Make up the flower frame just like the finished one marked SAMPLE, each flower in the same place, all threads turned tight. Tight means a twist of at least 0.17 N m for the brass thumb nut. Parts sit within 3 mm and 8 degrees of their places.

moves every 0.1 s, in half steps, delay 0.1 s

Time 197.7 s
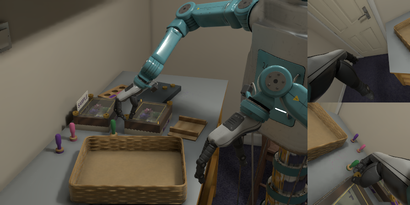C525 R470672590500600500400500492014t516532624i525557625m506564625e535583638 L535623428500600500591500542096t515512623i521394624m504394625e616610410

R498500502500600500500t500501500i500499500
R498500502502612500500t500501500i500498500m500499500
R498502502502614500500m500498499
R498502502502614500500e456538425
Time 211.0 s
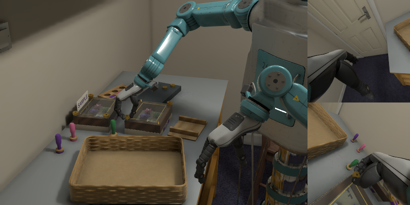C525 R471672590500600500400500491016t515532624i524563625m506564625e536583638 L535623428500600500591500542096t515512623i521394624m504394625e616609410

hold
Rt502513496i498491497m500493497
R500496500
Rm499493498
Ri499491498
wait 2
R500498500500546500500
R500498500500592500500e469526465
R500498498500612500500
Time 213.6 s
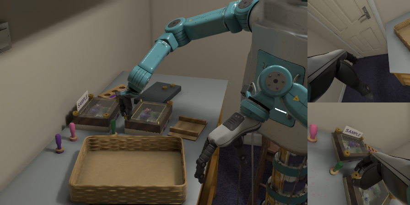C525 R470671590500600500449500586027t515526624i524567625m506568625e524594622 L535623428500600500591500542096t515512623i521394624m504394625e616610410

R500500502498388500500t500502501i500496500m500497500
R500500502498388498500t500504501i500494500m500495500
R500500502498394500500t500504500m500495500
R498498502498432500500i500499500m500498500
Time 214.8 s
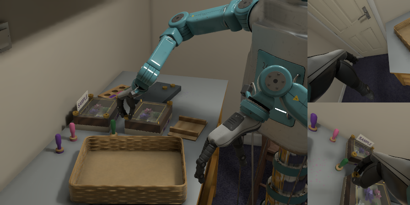C525 R471671590500600499434501575017t515532624i524563625m507563625e526592626 L535623428500600500591500542096t515512623i521394624m504394625e616610410

R498500500502616500500
R498500500502614500500
R498500500502606500500t502515495i498493497m500494497
R500500500500566500500t501505499i499498499m500498499e484506452
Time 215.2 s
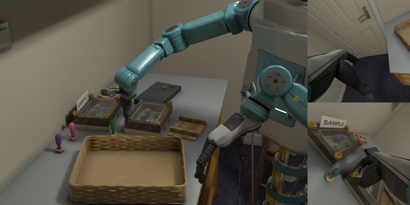C525 R470671590500600500522500597016t514531624i525563625m506563625e518600605 L535623428500600500591500542096t515512623i521394624m504394625e616610410

R500500500500516500500t500499500i500501500m500501500
R500498500500458500500t500498500i500501500m500501500
R500500500500412500500t500498500i500502500m500502500
R502500502500390500500t500498500i500502500m500502500
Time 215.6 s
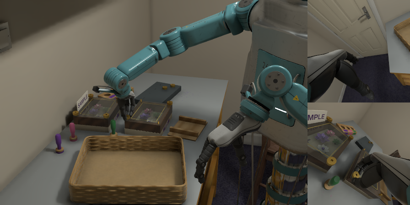C525 R470671590500600500529500596020t514530624i524564625m506565625e518600605 L535623428500600500591500542096t515512623i521394624m504394625e616609410

R502500502500386500500t500497500i500503500m500504500e526468580
R502500502500386500500t500497500m500502500
R502500500498388500500t500498500
R502500500498388500500i500502500
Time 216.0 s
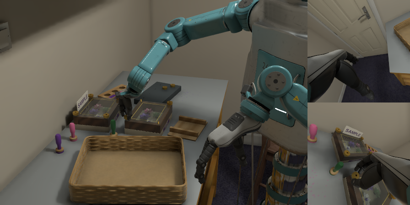C525 R470671590500600501449499586026t514527624i524567625m506568625e524594621 L535624428500600500591500542096t515512623i521394624m504394625e616610410

R500500502498388500500t501503500i499498500m501498500
R500500502500386500500t501505500i499495500m501496500
R500498502498394500500m500496500
R500500502498434500500t500504500i500495500m500495500
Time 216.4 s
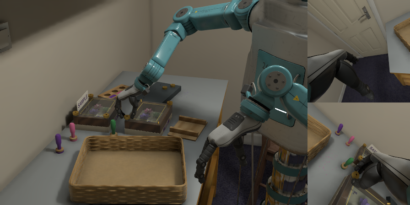C525 R471671590500600501401500511022t515529624i524565625m507566625e535584638 L535623428500600500591500542096t515512623i521394624m504394625e616610410

R498500500498474500500t500502499i500498499m500499499
Rt501510497i499494498m500496498
Rt502519494i498490497m500492497
Rt502520494i498490497m499491497
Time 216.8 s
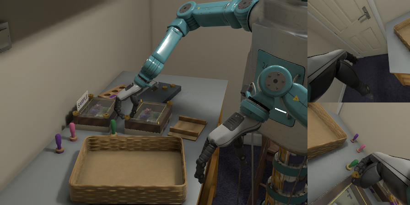C525 R471671591500600500400500490019t515531624i524565625m506564625e536583639 L535624428500600500591500542096t515512623i521394624m504394625e616610410

Ri499489497m499491497
R500500498500508500500t503520493m500491496
R500500498500548500500t502513496i499492498m500494498e482508483
R499500496500590500500
R499500496500610500500t503515495i498491497
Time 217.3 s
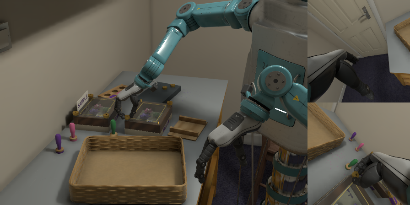C525 R471672591500600500400500504017t514532624i524564625m506563625e534584637 L535623428500600500591500542096t515512623i521394624m504394625e616610410

R499500496500614500500t504518494i498490497m500492497
R500500498500614500500t504520493i498490497m500491496
R500500498502616500500e458538421
R500500498502616500500
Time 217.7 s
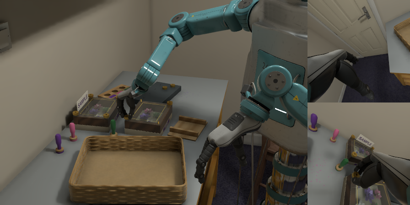C525 R470671590500600499434501575017t514532624i524563625m506564625e526592625 L535623428500600500591500542096t515512623i521394624m504394625e616610410

R500500498502614500500
R500500500502614500500
R502500500500608498500t503515495i499492497m500493497
R502500498500568498500t501505499i500497499m500498499e484506452
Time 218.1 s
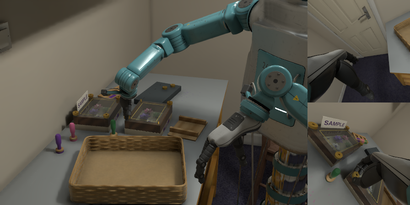C525 R470672590500600500512500599017t514532624i524563625m506564625e519599609 L535623428500600500591500542096t515512623i521394624m504394625e616609410

R502500498502518500500t500499500i500501500m500501500
R502500500500458502500i499501500m500501500
R502500500500410500500t499498500i499501500m500502500
R502500502500390500500t499498500i499501500m500502500
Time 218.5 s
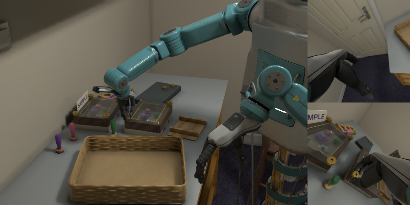C525 R470672590500600500520500598021t515530624i524566625m506565625e519599609 L535623428500600500591500542096t515512623i521394624m504394625e616610410

R502500500500388500500t499497500i500502500m500503500
R502500500500388500500m500502500e529462576
R502500502500386500500m500501500
R500500502498386500500t501498500
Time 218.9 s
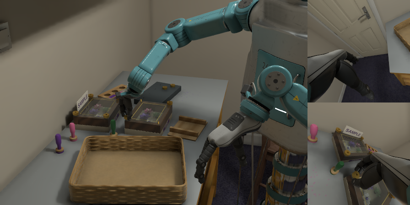C525 R470672590500600501450499586025t514528624i524568625m506568625e524594621 L535623428500600500591500542096t515512623i521394624m504394625e616610410

R500500502498388498500t501502501i500497500m500498501
R500500502500388498500t501504501i500495500m500496501
R500500502498396500500i500495500m500495500
R500498502498434500500t501502499i500499499m500499499
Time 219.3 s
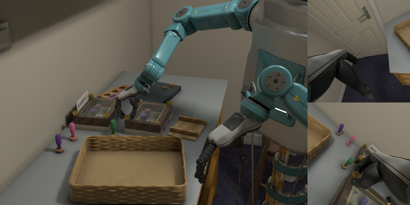C525 R471672590501600501402500520023t514528625i524566626m506567626e533586635 L535623428500600500591500542096t515512623i521394624m504394625e616610410

R500498502498482500500t501507498i499497499m500496498
R498500498498542500500t502514495i499492497m500493496
R498500498498590500500t502519493i498489497m500490496e469524466
R498500498500612500500
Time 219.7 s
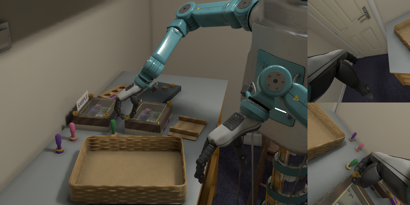C525 R471672590500600500400500504018t515532624i524564625m506565625e535584637 L535623428500600500591500542096t515512623i521394624m504394625e616610410

R498498498500616500500t502518494i498489497m500489496
R498498500502616500500
R498500500502614500500
R500500500502614500500t503519493m499490496e462534420
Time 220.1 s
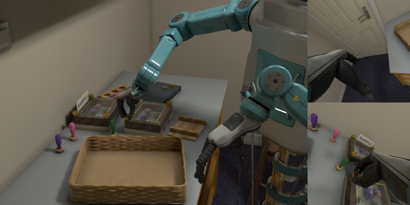C525 R470672590500600499442501582016t514533624i524563625m506564625e524595621 L535623428500600500591500542096t515512623i521394624m504394625e616610410

R500500500502616500500
R500498500502616500500
R502498500502606500500t502514496i499493498m500493498
R502500500502566500500t500505498i500497499m500498499
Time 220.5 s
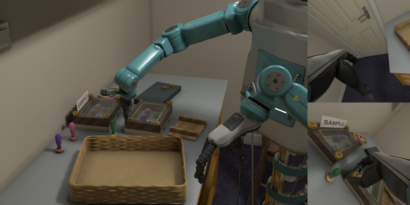C525 R470672590500600500513500599016t515533624i524563625m505564625e519599608 L535623428500600500591500542096t515512623i521394624m504394625e616610410

R502500500500516500500t499500500i500501500m500501500
R502498500500456500500t499499500m500502500e506488531
R502500500500410500500t499498500i499502500m500502500
R502500502500390500500t499498500m500503500
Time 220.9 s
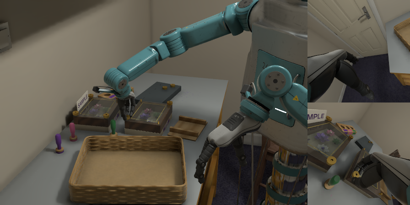C525 R470672590500600500529500596020t515531624i524565625m506565625e518600605 L535623428500600500591500542096t515512623i521394624m504394625e616610410

R502500502500386500500t500497500i500502500m500503500
R502500500500386500500t500498500m500501500e532462579
R502500500498386500500
R500500500498386500500t500498500
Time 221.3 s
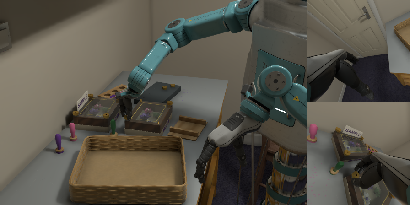C525 R471672590500600501450499587025t515528624i524568625m506568625e524594621 L535623428500600500591500542096t515512623i521394624m504394625e616610410

R500500502500386500500t500502500i500497500m501498500
R500500502500386500500t500504501i500494500m501496501
R500498502498394500500
R500498502498432500500t500501500i499499500m500499500
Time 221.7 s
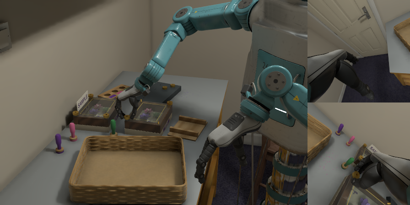C525 R471672590500600501402500521022t515529624i524566626m506567625e533586635 L535623428500600500591500542096t515512623i521394624m504394625e616610410

Rt501504498i499497499m500497498
Rt501512496i498493498m500494497
Rt502519493i498489496m499490496
hold
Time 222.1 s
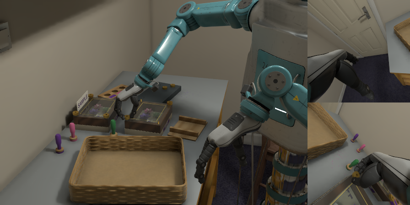C525 R471672590500600500400500491018t515532624i524564626m506565625e536583638 L535624428500600500591500542096t515512623i521394624m504394625e616610410

Rt502519493i499488496m500489496
R500498500500508500500m500490496
R500498498500546500500
R500500498500588500500e469524465
R498498498500608500500
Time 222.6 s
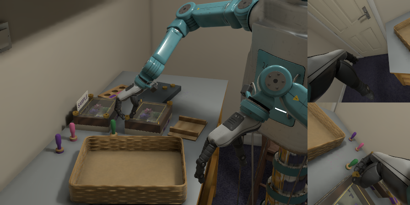C525 R471672590500600500400500505016t515533623i525563625m506564625e535584637 L535623428500600500591500542096t515512623i521394624m504394625e616609410

R498498498500614500500
R500498500500614500500
R500498500502614500500e458538423
R500498500502614500500
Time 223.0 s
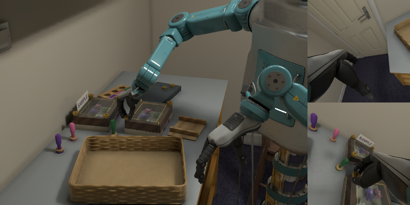C525 R470672590500600499443501582016t515532623i525563625m506564625e524594621 L535623428500600500591500542096t515512623i521394624m504394625e616610410

R500498500502614500500
R500498500502614500500
R502498500502606500500t502515495i498492497m500493497e477516425
R502498500500566500500t501505499i499497499m500498499
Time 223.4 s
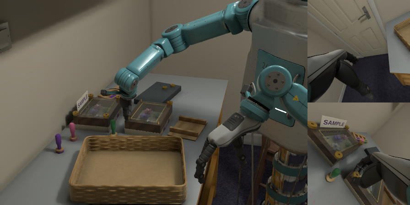C525 R470672590500600500513500599016t515532624i525562625m506564625e519600608 L535623428500600500591500542096t515512623i521394624m504394625e616609410

R502498500500516500500t500499500i500501500m500501500
R500498502500456500500i500501500m500501500
R500500502500410500500t499499500i500502500m500502500
R502500502500390500500t499498500i500502500m500503500
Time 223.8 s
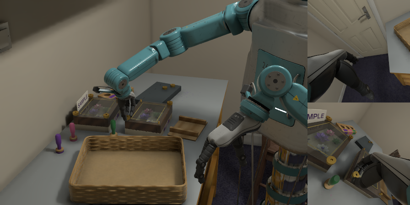C525 R470672590500600500529500596020t515530624i525564625m506565625e518600605 L535623428500600500591500542096t515512623i521394624m504394625e616609410

R502500500500386500500t499497500i500503500m500504500e526468578
R500500500500386500500m500502500
R502500500500386500500
R502500502498386500500t500499500i500501500
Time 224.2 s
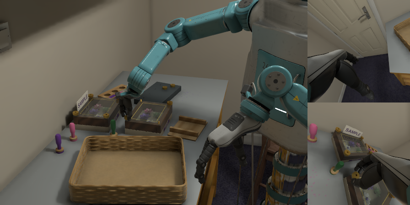C525 R470672590500600501450500587026t515527624i525567625m506569625e523594621 L535624428500600500591500542096t515512623i521394624m504394625e616610410

R502500502498386500500t500502500i499497500m500498500
R500500502498384500500t500504500i499495500m500496500
R500500500498392500500m500496500
R500498502498432500500t500504500i500496500m500496500
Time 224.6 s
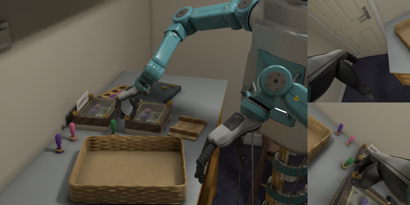C525 R471672590500600500402500521023t515528624i524565625m506567625e533586635 L535623428500600500591500542096t515512623i521394624m504394625e616610410

R500498502498482500500t501500500i500499500m501500500
R498500500500540500500t501507498i499495498m500497498e485508485
R500500498500588500500t501515495i498491497m500493497
R498500498500610500500t502520493i498489496m499491496
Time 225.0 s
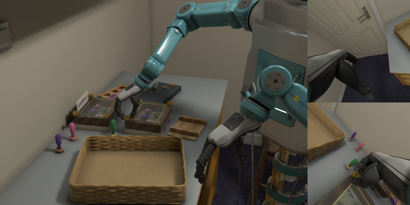C525 R471672590500600500400500504020t515530624i524564626m507565625e534584637 L535623428500600500591500542096t515512623i521394624m504394625e616610410

R498500498500614500500
R498498500502614500500t503520494i498489497m499491497e455540427
R498498500502614500500
R498498500502614500500t503520493
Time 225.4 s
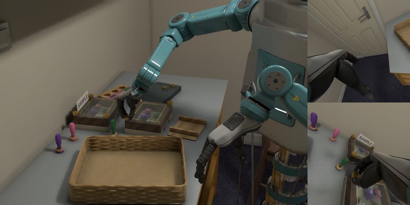C525 R471672590500600499435501576017t515531624i524563625m506563624e526592625 L535623428500600500591500542096t515512623i521394624m504394625e616609410

R498500500502614500500m500492497e468530421
R498500500502614500500
R500498500502606500500t502515495i499492498m500494498
R500500500500566500500t501505499i500497499m500498499
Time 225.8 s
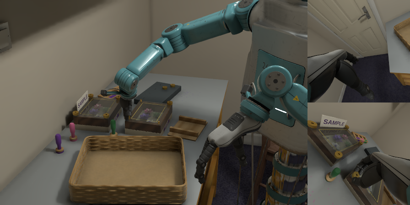C525 R470672590500600500513500599016t514531624i524563625m506563625e519599608 L535624428500600500591500542096t515512623i521394624m504394625e616610410

R500500500500516500500t500499500i500501500m500500499
R500500500500456502500t500499500m500501500
R500500500500412502500t500498500i499502500m500501500
R502500500500390500500t500498500i500502500m500502500e521472575
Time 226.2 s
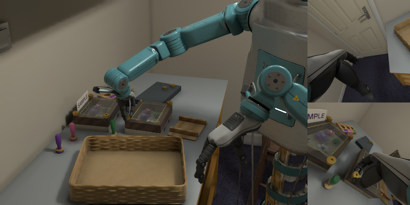C525 R470672590500600500529500596020t515530624i524564626m506564625e518600605 L535623428500600500591500542096t515512623i521394624m504394625e616610410

R502500500500386500500t500496500i500504500m500504500
R502500502500386500500i500503500
R502500502500388498500m500502500
R502500502500388498500
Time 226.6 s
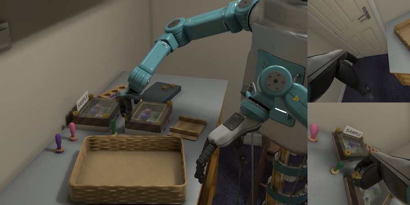C525 R470672590500600500449499586027t515526624i524568626m506568625e524594621 L535623428500600500591500542096t515512623i521394624m504394625e616610410

R500500502498388500500t501503500i500496499m501498500
R500500502498388500500t501505501i500494500m501496501
R500500502498394500500t500505500
R498500502498432500500t500505500i500501500m500495500
